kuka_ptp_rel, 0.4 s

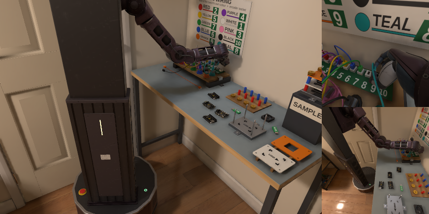R joints 6 33 69 59 47 -61 -9, 332 -637 882, 52 28 -81, 49 -87 1, 3, tips 14 27 90, 17 48 92, 6 38 52, -8 37 46, -18 35 42. Torso joints 767. Base. Camera -1058 -228 1446, 85 -4 -53, -4 -100 1

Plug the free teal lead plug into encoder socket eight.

PTP_REL {A1 1.91, A2 -0.33, A3 -0.45, A4 -1.54, A5 -2.30, A6 0.19, A7 5.48}
GRIP(0.0)
SET_thumb({thumb_x 0.0, thumb_y 1.8, thumb_z -1.1})
SET_index({index_x -0.7, index_y -0.9, index_z 0.1})
